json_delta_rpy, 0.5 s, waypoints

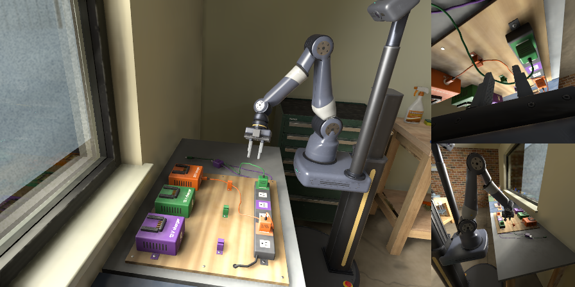R 392 189 146, 9 54 -84, -97 23 4, 33. Base. Camera 447 1289 693, 10 -91 -41, -99 -13 4

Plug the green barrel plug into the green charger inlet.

{"arm": {"position": {"x": 149.5, "y": -87.5, "z": 17.3}, "rotation": {"roll": -14.6, "pitch": 1.5, "yaw": -31.0}}}
